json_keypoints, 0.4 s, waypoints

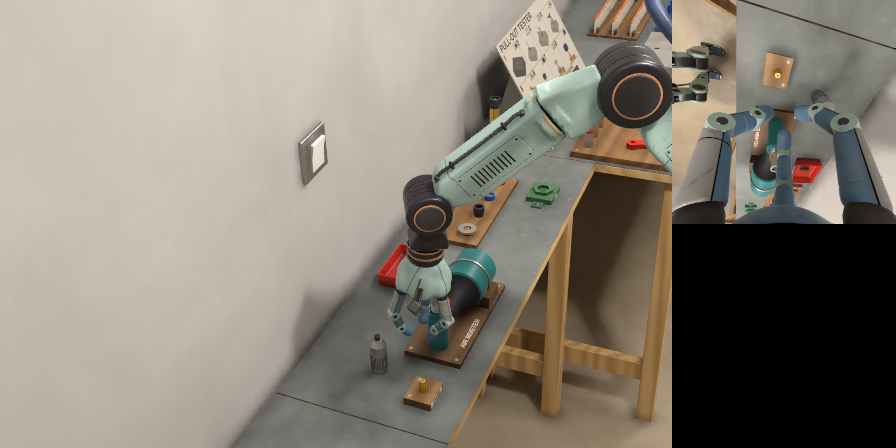R 455 268 959, 8 0 -100, 99 -14 8, 28, tips 0 -22 146, 19 12 146, -19 11 146. Base. Camera -221 1320 1983, 52 -66 -54, -81 -58 -8
{"arm": {"points": [445.7, 268.3, 1078.3, 431.5, 271.3, 956.8, 479.1, 264.4, 960.6], "thumb": [0.0, -22.0, 146.4], "index": [19.0, 11.5, 146.3], "middle": [-19.0, 11.3, 146.4]}, "base": [0.0, 0.0, 0.000]}

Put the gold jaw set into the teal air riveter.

{"arm": {"points": [433.2, 296.2, 1003.1, 410.1, 297.5, 882.9, 458.4, 296.0, 883.3], "thumb": [0.0, -22.0, 145.7], "index": [18.9, 11.5, 146.3], "middle": [-19.0, 11.2, 146.4]}}
